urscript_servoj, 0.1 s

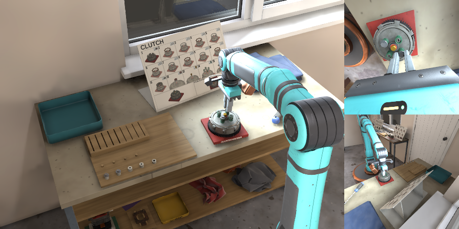R joints 29 3 106 0 70 86, 598 -299 100, 0 0 -100, 91 -42 0, 16. Camera -161 671 1103, 57 -50 -65, -68 -74 -2
servoj([0.5090, 0.0608, 1.8577, 0.0016, 1.2230, 1.4932])
rq_move(219)

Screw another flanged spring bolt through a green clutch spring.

servoj([0.5103, 0.0588, 1.8608, 0.0033, 1.2154, 0.8892])
